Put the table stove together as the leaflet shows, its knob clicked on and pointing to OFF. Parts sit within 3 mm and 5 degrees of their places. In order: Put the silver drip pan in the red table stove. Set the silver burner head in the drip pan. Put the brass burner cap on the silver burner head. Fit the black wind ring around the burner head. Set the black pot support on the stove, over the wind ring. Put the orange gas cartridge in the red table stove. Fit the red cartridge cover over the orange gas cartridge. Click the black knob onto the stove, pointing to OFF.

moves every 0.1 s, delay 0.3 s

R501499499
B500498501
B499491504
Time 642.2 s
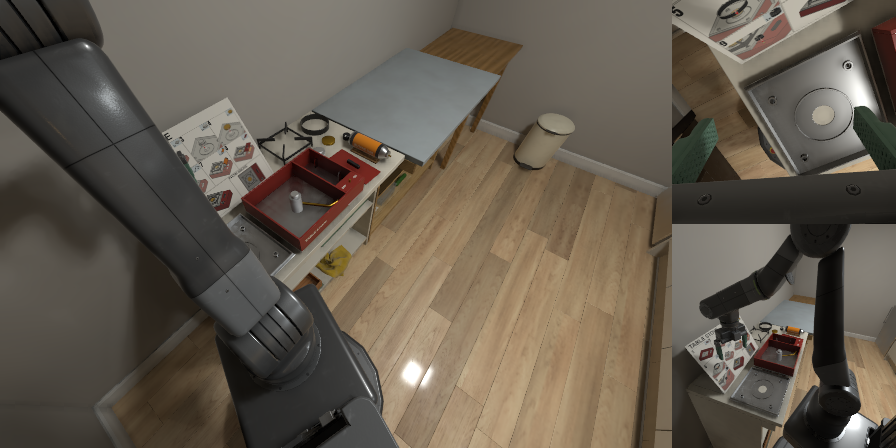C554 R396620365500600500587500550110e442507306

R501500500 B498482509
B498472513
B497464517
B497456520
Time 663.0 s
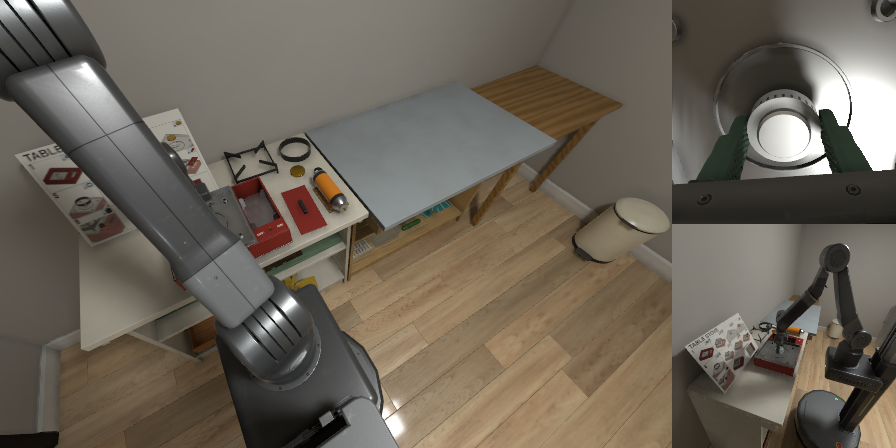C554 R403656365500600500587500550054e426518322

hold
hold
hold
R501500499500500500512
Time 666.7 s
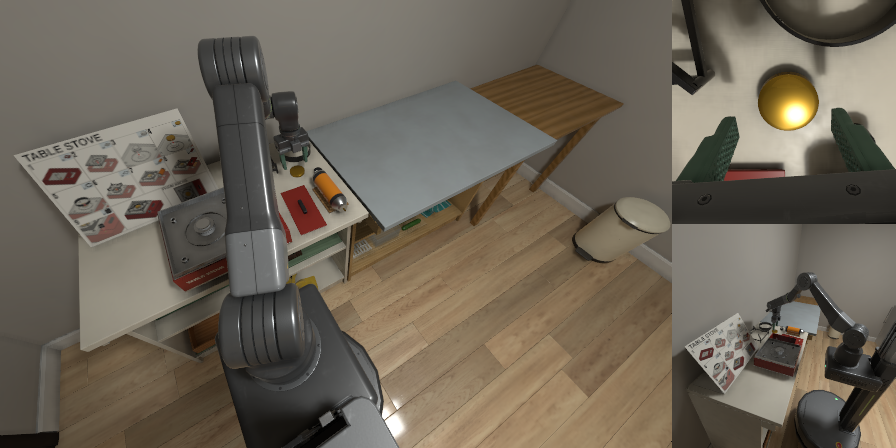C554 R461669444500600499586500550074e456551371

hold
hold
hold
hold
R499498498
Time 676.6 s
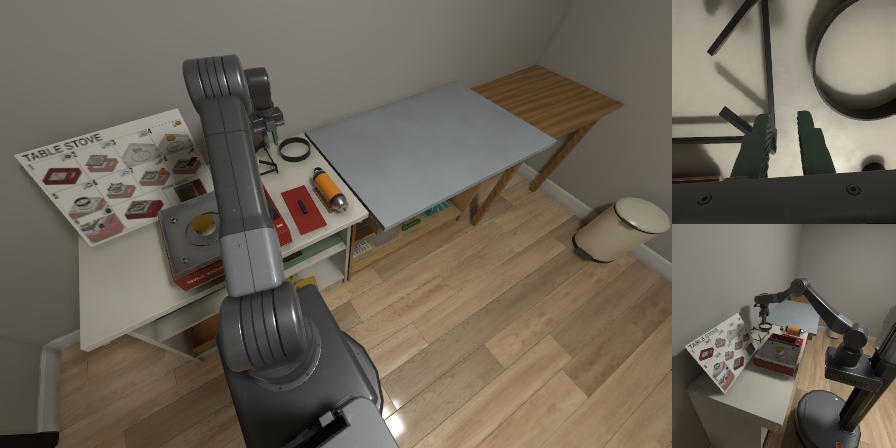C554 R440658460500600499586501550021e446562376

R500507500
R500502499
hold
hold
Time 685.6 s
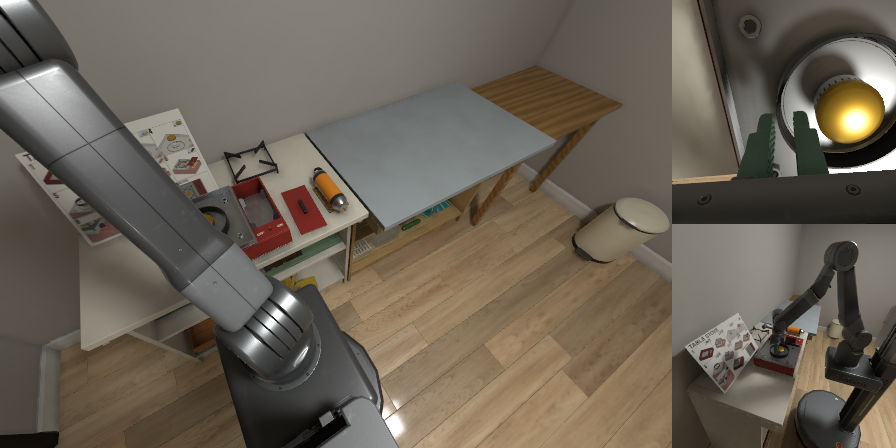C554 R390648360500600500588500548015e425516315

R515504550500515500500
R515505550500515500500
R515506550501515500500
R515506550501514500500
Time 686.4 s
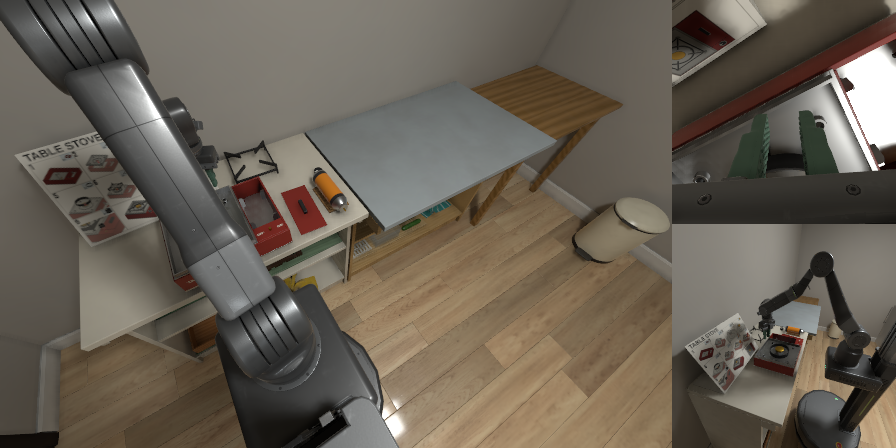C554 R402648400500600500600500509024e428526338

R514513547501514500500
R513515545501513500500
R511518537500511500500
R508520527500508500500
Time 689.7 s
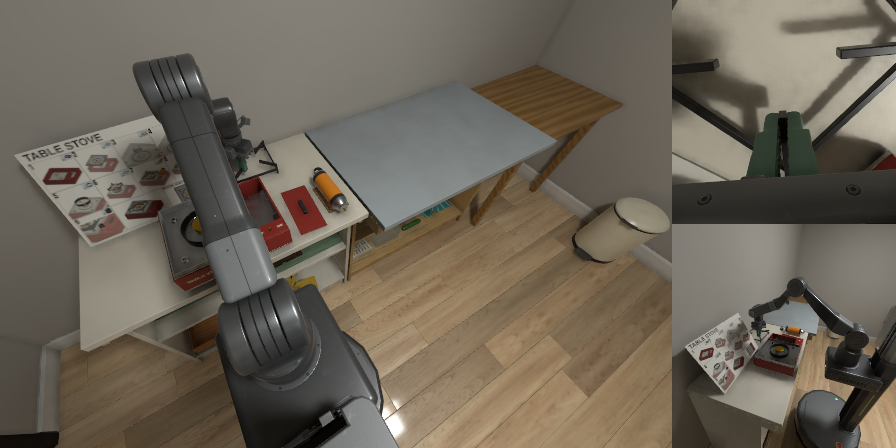C554 R413670439500600500595500469005e429556367

R502450488
R503448478
R504454467500499500500
R504465457
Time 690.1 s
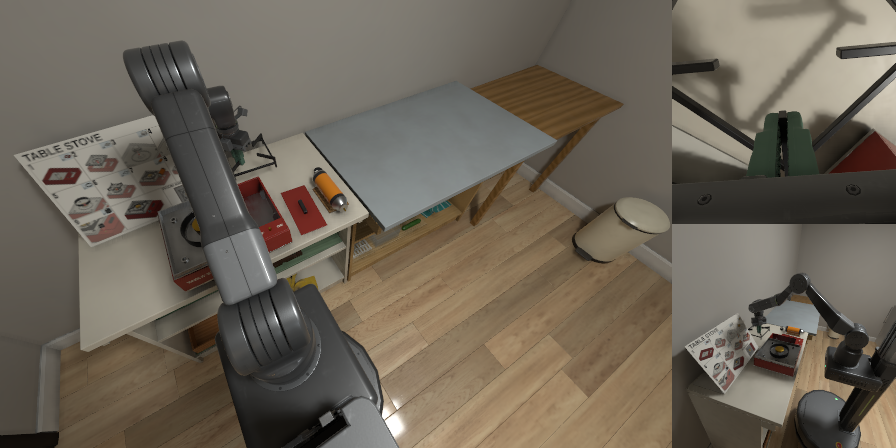C554 R413661438500600499595500469005e431550363

R504474450
R503483445500499499500
R500488444
R497494443500499500500
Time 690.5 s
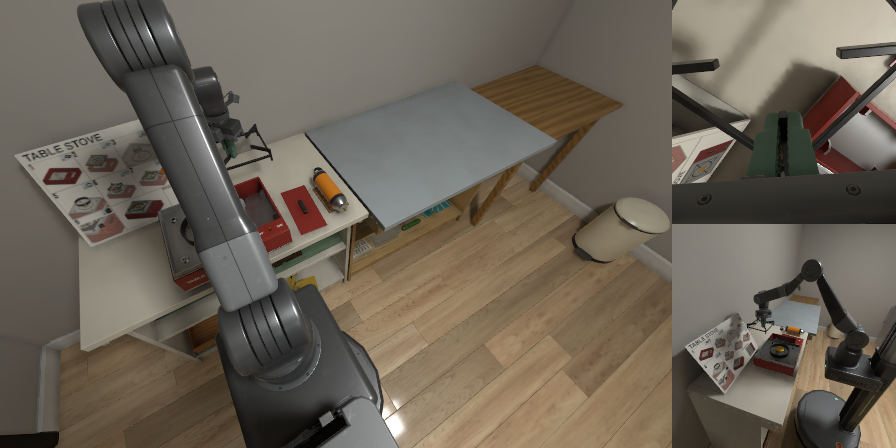C554 R414641423500600500595500470005e435533350

R495497443500499500500
R493499443500499500500
R490499444500499500500
R487499444500499500500
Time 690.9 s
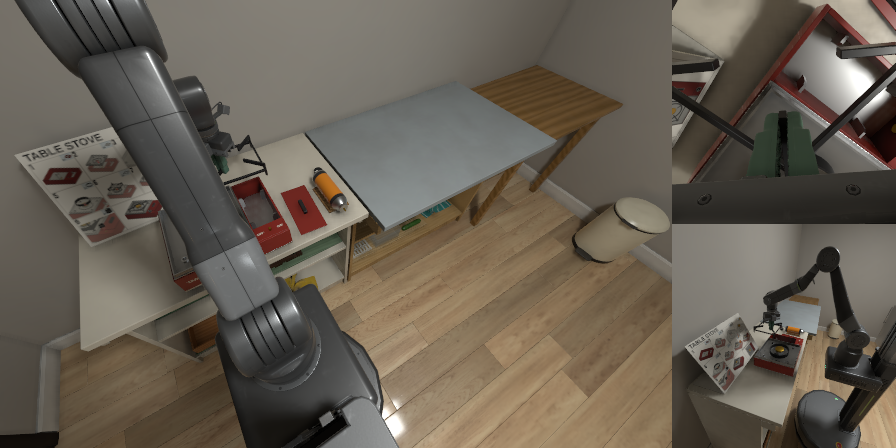C554 R414637402500600500596500471005e437520334

R485501445
R483504446500499500500
R481507449
R482512457500499500500
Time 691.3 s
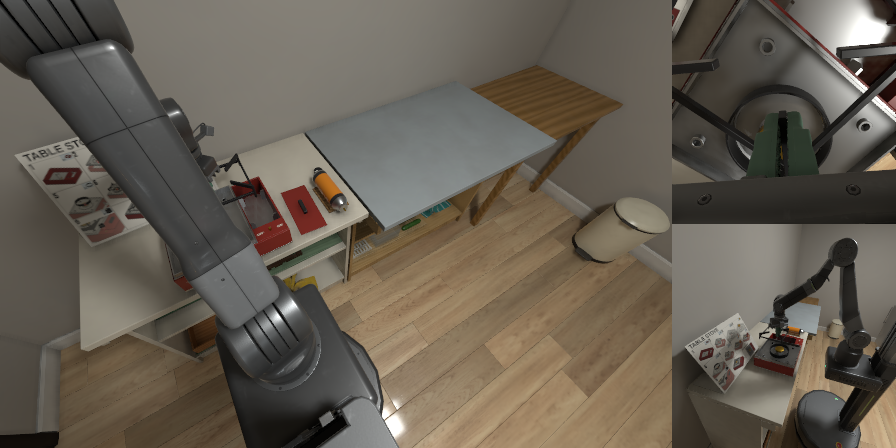C554 R409638376500600500596500472005e438513320

R485516466
R491516480
R496513491
R500507498
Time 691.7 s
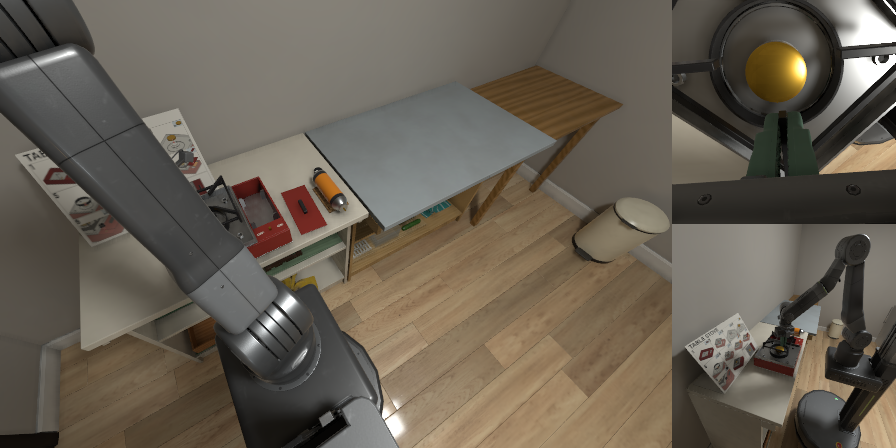C553 R401642356501600500596499474005e435510310

hold
R501499500
hold
hold
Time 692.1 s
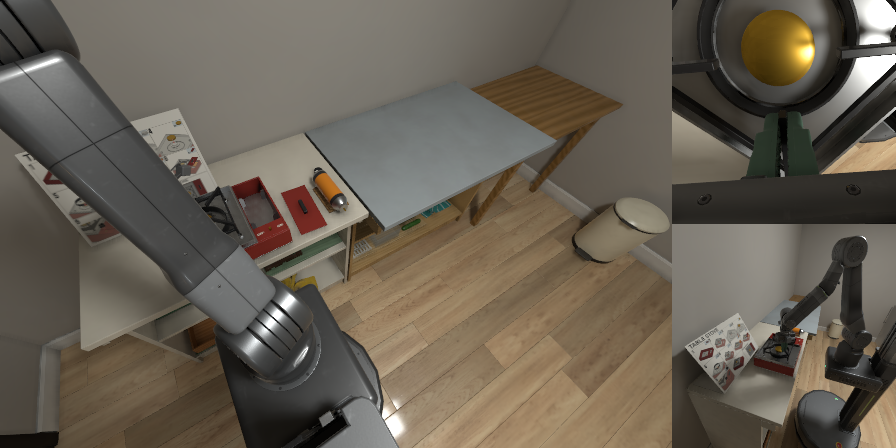C554 R399647352501600500596499474005e431512310

hold
hold
R502499500
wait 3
R501503500
R501508500
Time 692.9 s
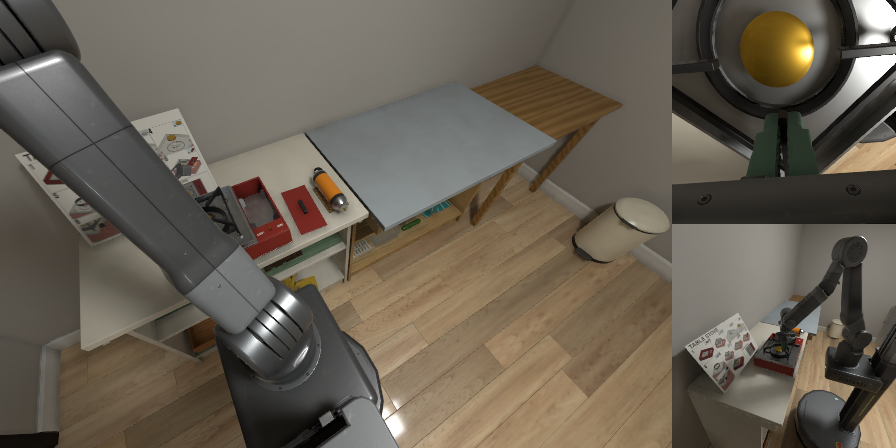C554 R400647352500600500596499474005e431512310

R501510499
R501508499
hold
R501500500
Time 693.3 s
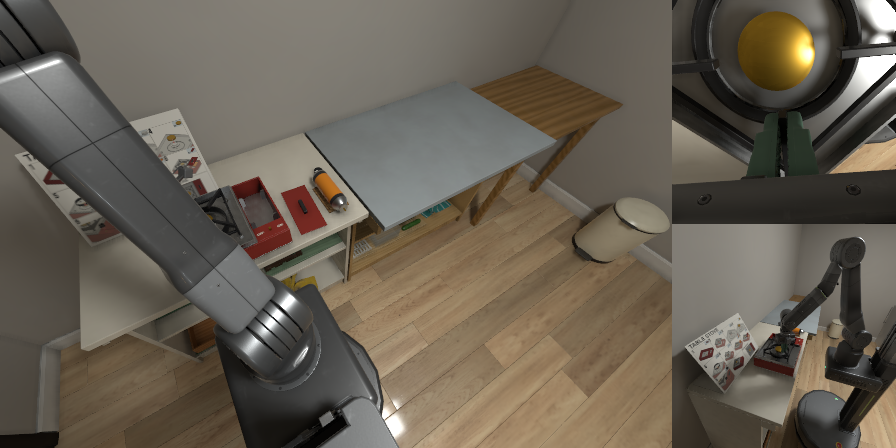C554 R400649352501600499596499474005e429513311

hold
hold
R501499500500500500512
hold
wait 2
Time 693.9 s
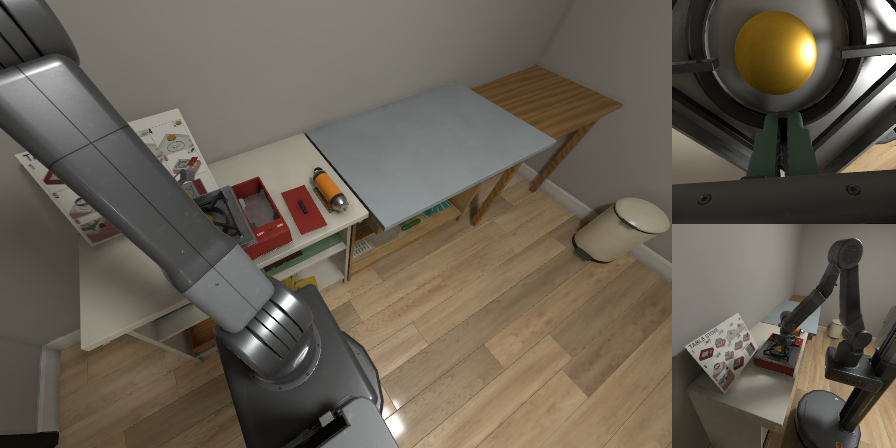C554 R400651352500600500596499474005e428514312

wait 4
R500488499
R502478500500499500500
R509474504500498500500
R518478511500496500500
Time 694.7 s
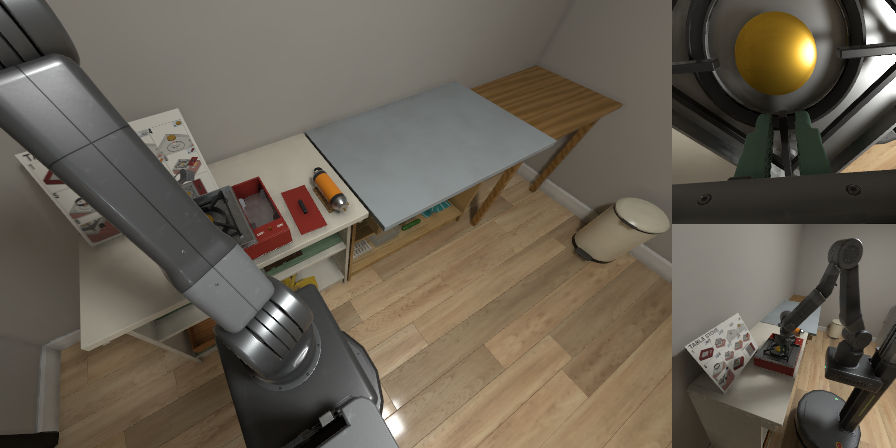C554 R400651352501600500596499474017e428514312

R532487520500493500500
R543496526500490500540
R548503529500489500540
R548507530500488500540
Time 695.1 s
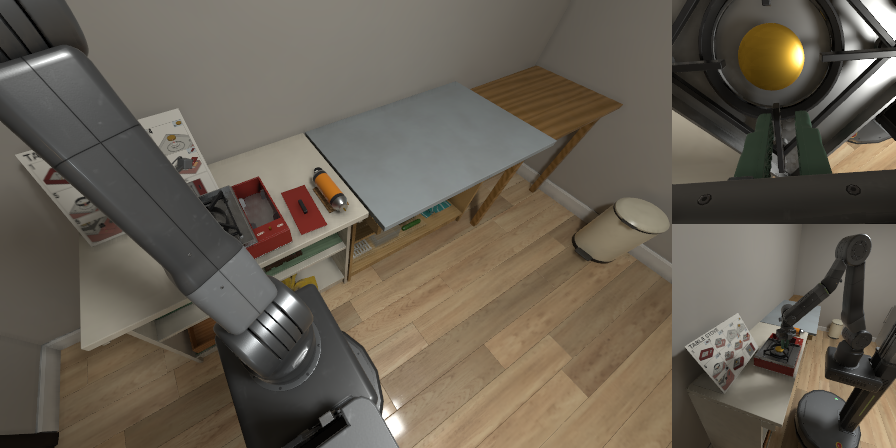C553 R402643354501600500597499476017e436510309

R549509530500488499540
R548510531501488499532
R548511530501489500500
R548512530501489500500
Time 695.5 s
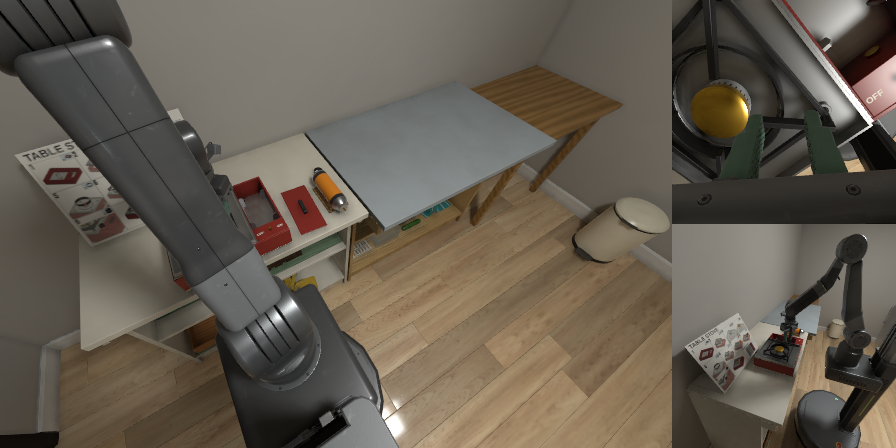C554 R419642365500600499599500490032e443509315

R548511530501489499500
R548511530501488499500
R548511530500488499500
R548511530500489500500
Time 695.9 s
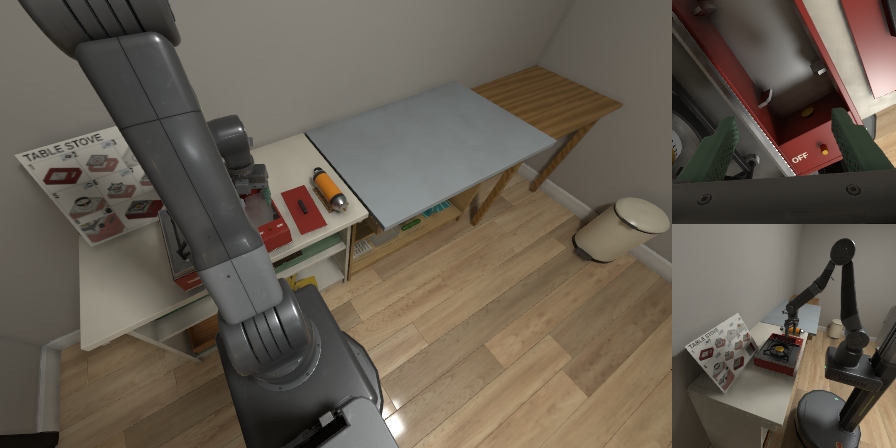C554 R442647379500600499600501509075e449512327

R548511530501489500500
R548511529501488499500
R547511529501488499500
R546511528500489500500
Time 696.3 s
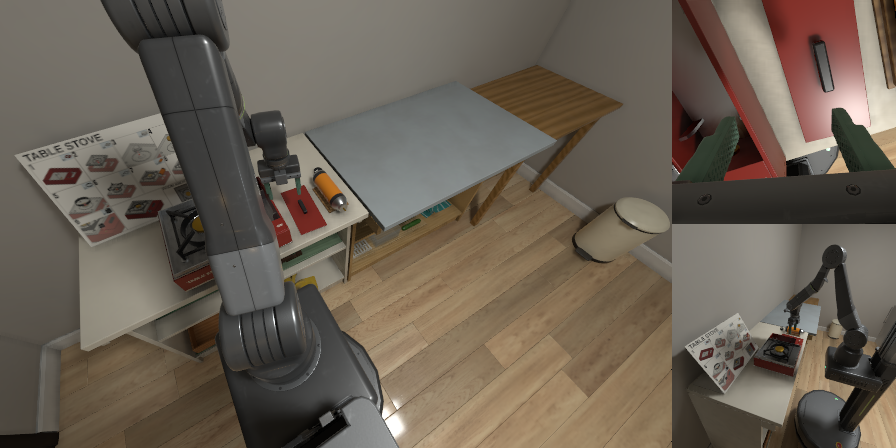C554 R460651390500600499597500524075e458517339

R541509526500491500500
R535507521501492499500
R525505515501494499500
R515503509501496500500
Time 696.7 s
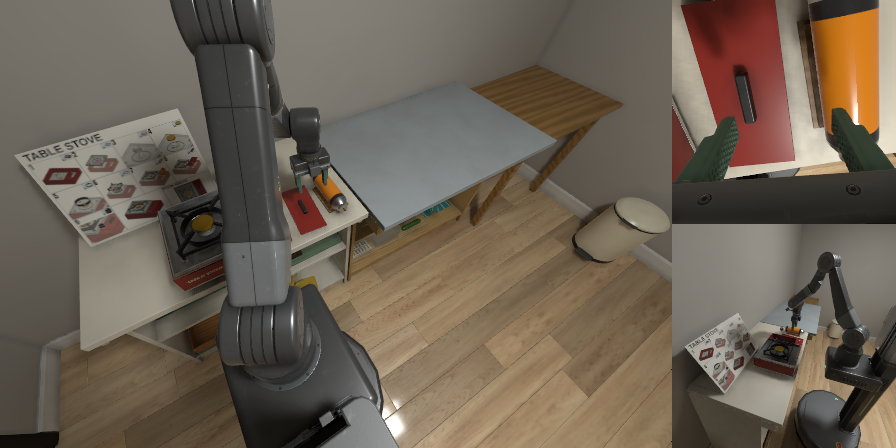C554 R483657405499600500591501542075e468525350

R506501504
hold
R500499499500500499500
hold
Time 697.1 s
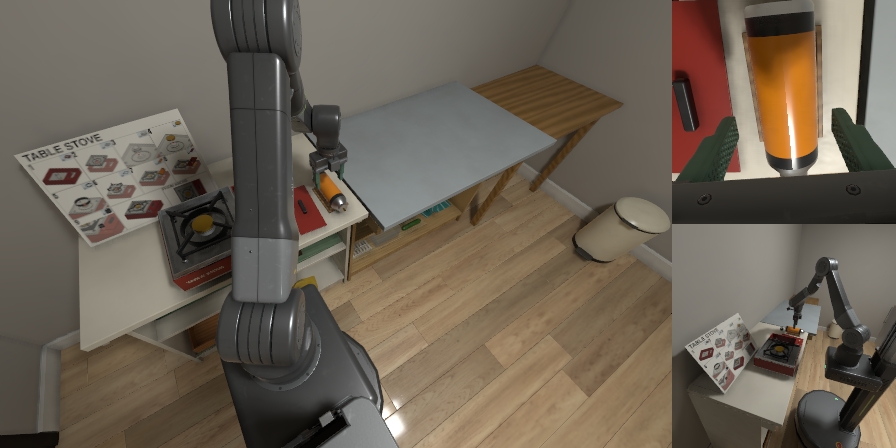C554 R493659412500600500587500550075e474530355

hold
hold
hold
R499498498
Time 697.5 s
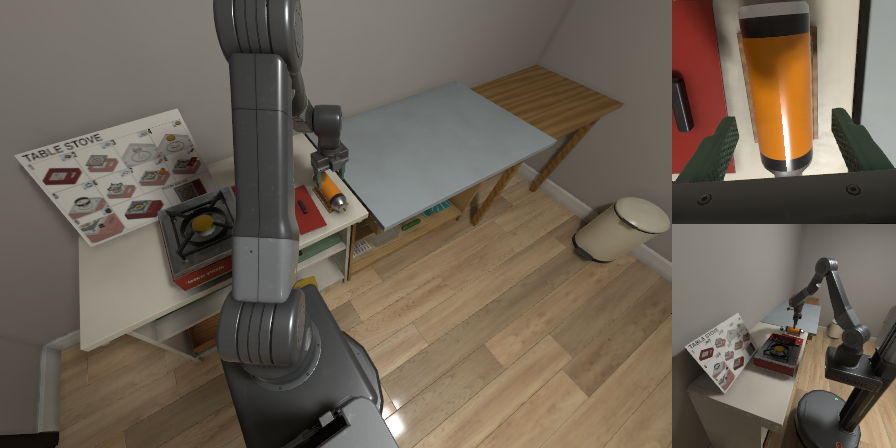C554 R495660412500600500586500551075e475530356

hold
R499499498
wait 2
R499499499
R499504499
R499512499
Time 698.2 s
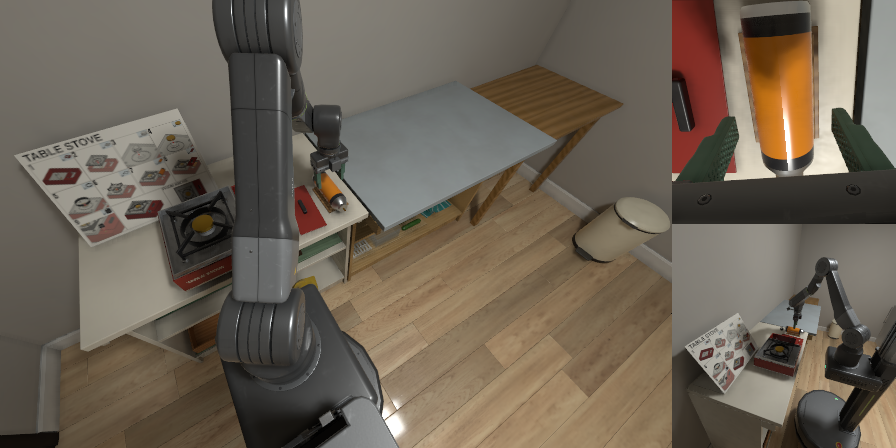C554 R494660412500600500586500551075e474530355

R500519499500501500500
R500522499
R500519498
R499514498
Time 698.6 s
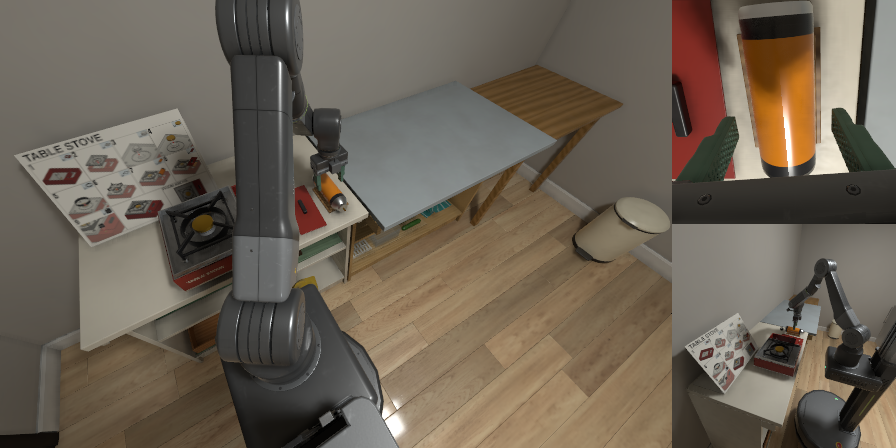C554 R494662412500600500586500551075e474531357

R499507498
R500503499
hold
hold
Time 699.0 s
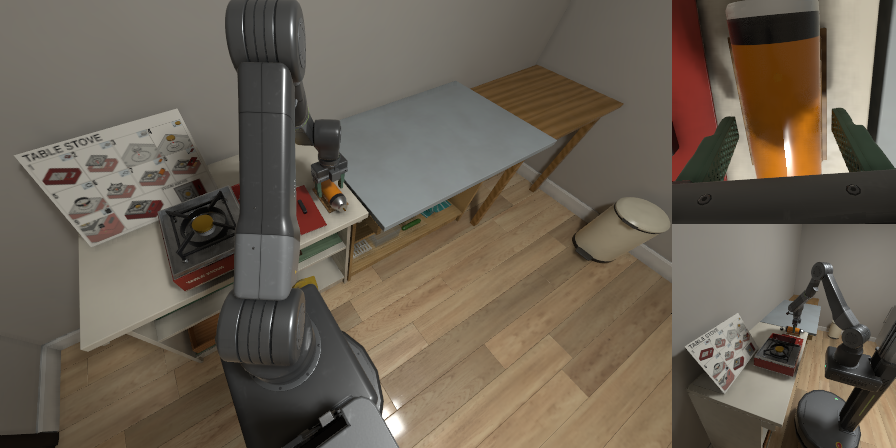C554 R494670412500600500587500550075e475536361

R499499499500500500460
R499499499500500500460
R500499499500500500460
R500499499500500500460
R500499499500500500490
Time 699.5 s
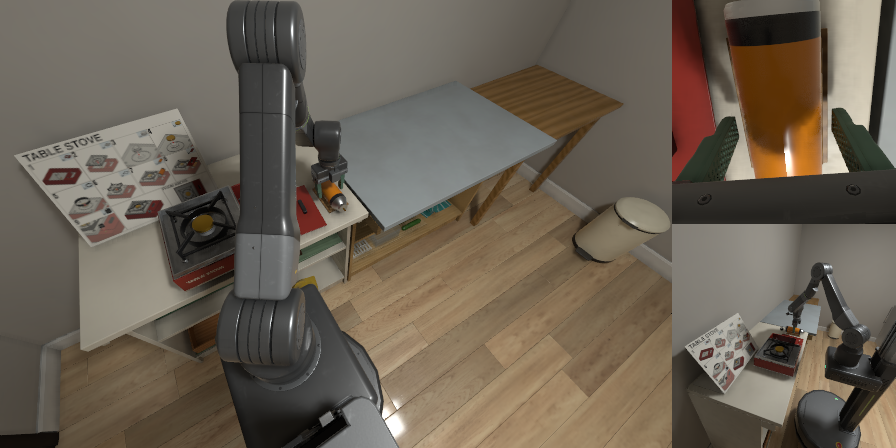C554 R494671412500600500587500550075e475537362

R500499499500500500490
R500499499500500500490
hold
hold
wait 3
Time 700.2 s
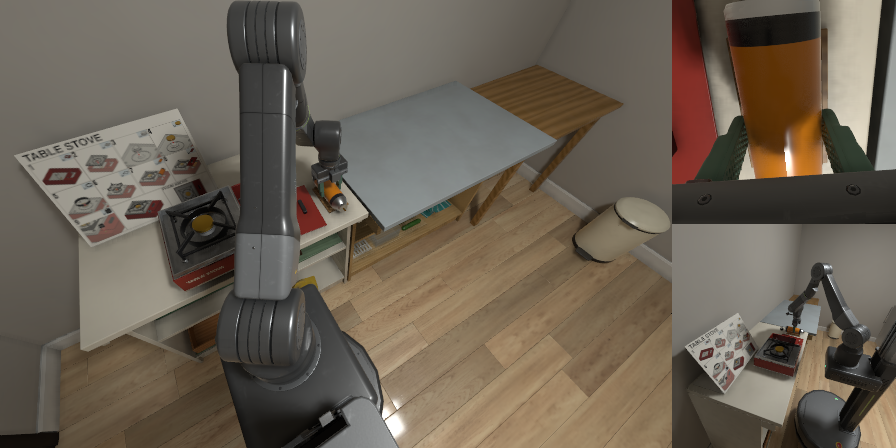C554 R494671412500600500587500550056e475537362

R499488499
R497478498
R488473494
R475475490
R461477487
R452479484
R448481482
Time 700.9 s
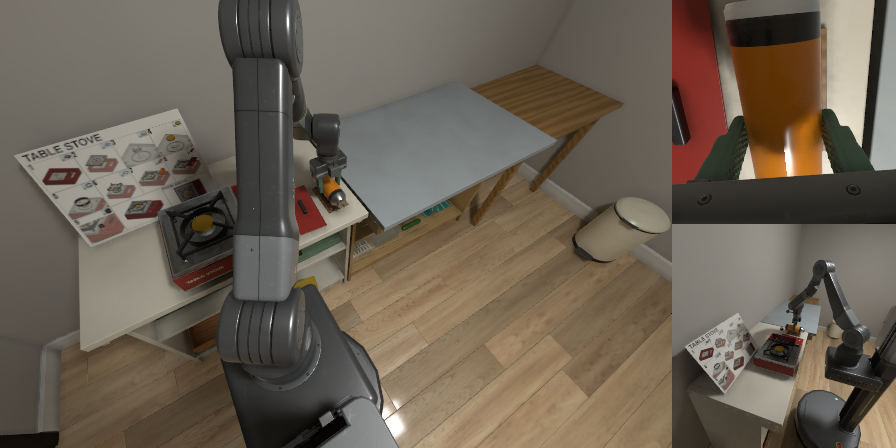C554 R492664411500600500587500550056e473532358

R448482482
R448483482
R447483482
R447485482
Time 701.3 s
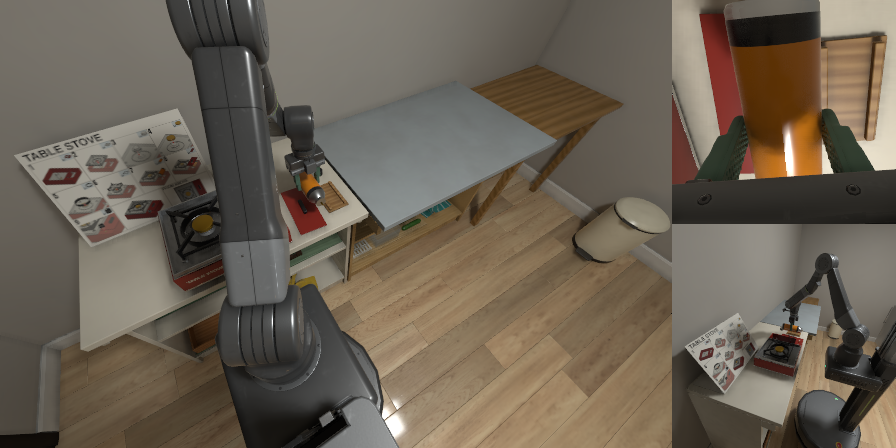C554 R476657406500600500587500550056e463524349

R448488481
R453493483
R461499486
R475506491
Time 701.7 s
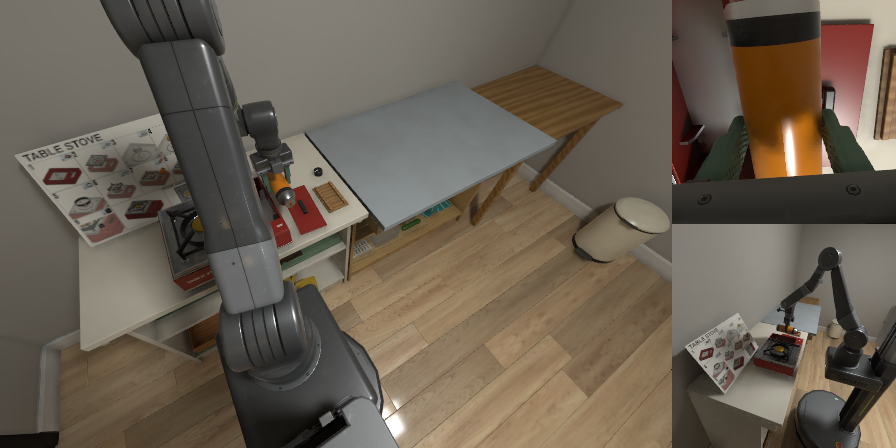C554 R454650399500600500587500550056e452519339

R487509495
R496506498
hold
R501499499
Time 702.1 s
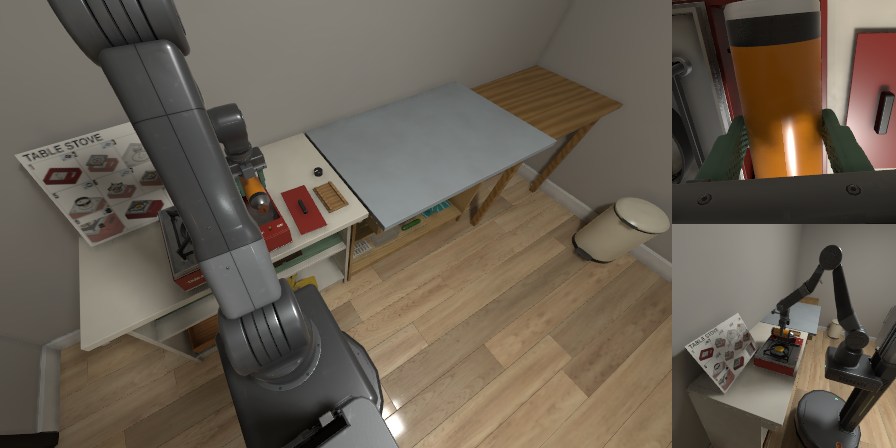C554 R435649393500600500587500550056e444518335

hold
hold
hold
hold
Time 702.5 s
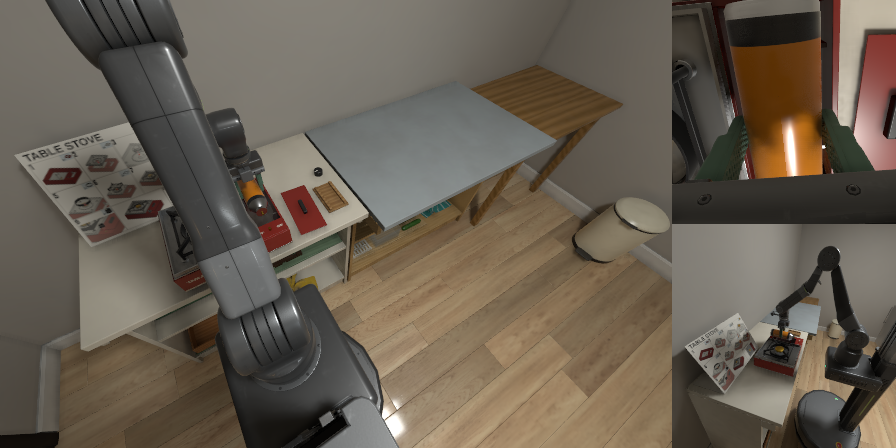C554 R433651392500600500587500550056e443519336

R501499500
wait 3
R500506499
R500514498501500500500
R500520498
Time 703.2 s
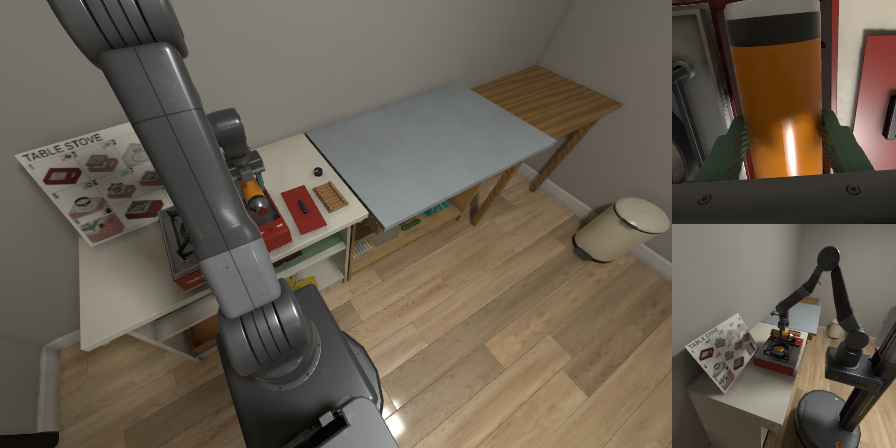C554 R434651393500600500587500550056e443519336

R500521499
R500520500
R500517499
R501512499
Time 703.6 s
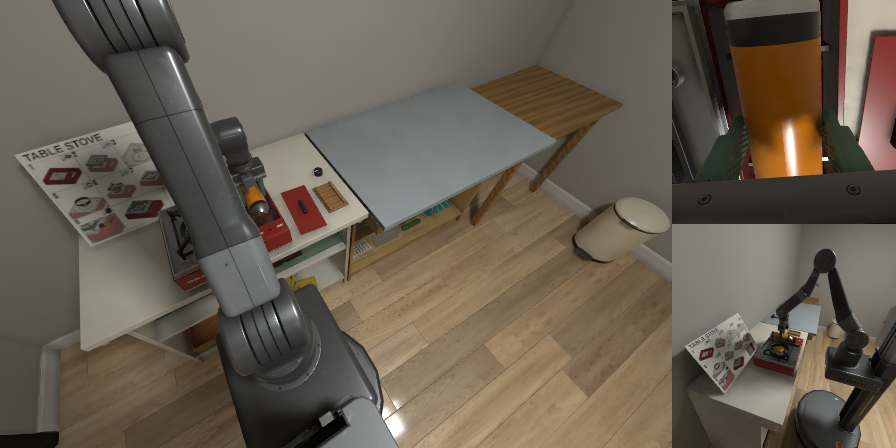C554 R434658392500600500587500550056e442522340

R501509499
R500508499
R500507499
R500506499
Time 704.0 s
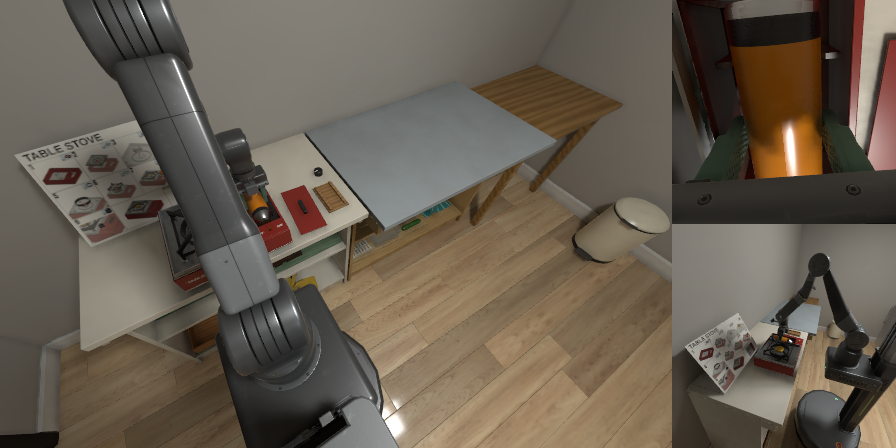C554 R434665392500600500587500550056e439526344

R500506499
hold
hold
hold
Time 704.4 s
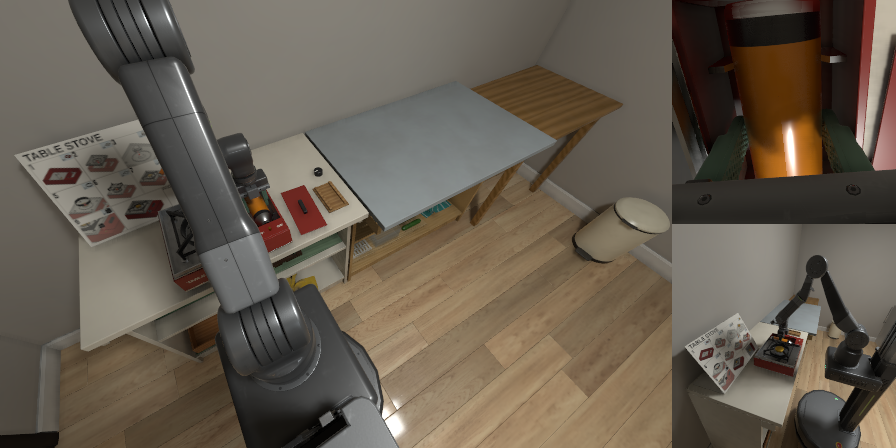C554 R434669392500600500587500550056e438529347

R501500499500500500510
R501500499500500500503
hold
hold
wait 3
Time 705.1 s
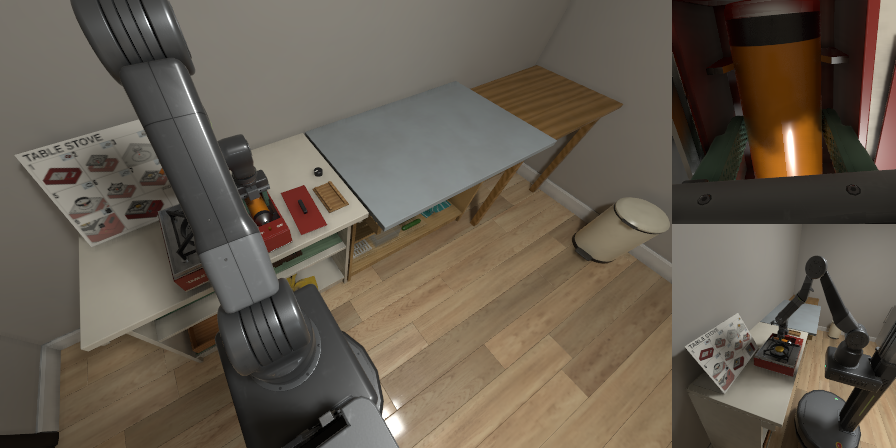C554 R434669392500600500587500550060e438529348

R500490499
R500480499
R500469499
R502466500
R511472501500501500500
R522482503500501500472
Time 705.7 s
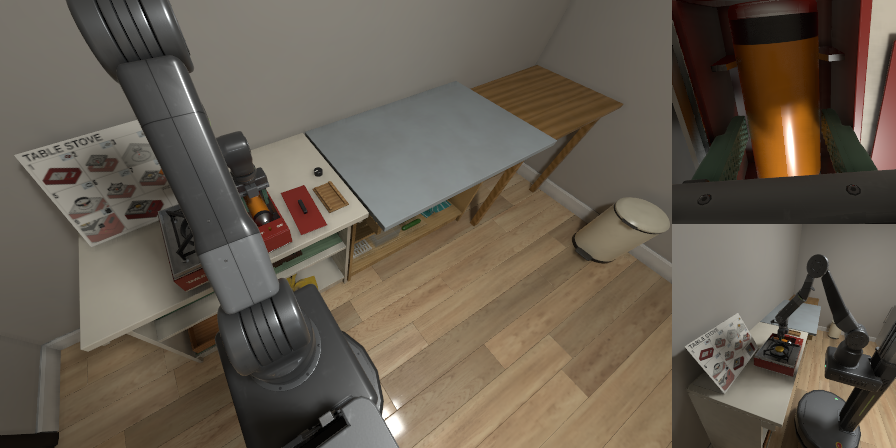C554 R434666392500600500587500550059e439527345

R536489505500502500500
R546494507500503500500
R551498507500503500500
R551503507500503500500
